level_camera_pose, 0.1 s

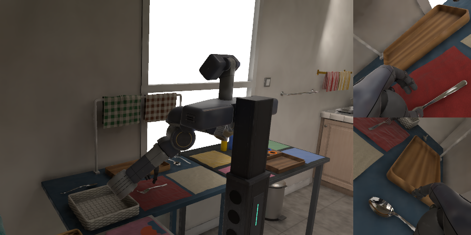R -1 659 1784, -3 100 -2, -80 -3 -60, 96, tips 15 -12 123, 24 106 124, 6 106 125, -10 40 67, -21 39 63. L -109 646 1385, -2 100 3, 64 4 -77, 36, tips 15 -22 124, 23 -72 125, 6 -73 125, -10 -40 66, -21 -39 59. Base. Camera 706, 1 22 98, 100 -4 0
R500665696497600498420497440096t500500500i500500500m500500500r500500500l500500500 L473662596498600503564504423036t500500500i500500500m500500500r500500500l500500500 B500500500

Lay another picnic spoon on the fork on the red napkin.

Rt500502501i500498501m500498500l500500498 L472661596498600503564504423037t500501500i500499500m500499500
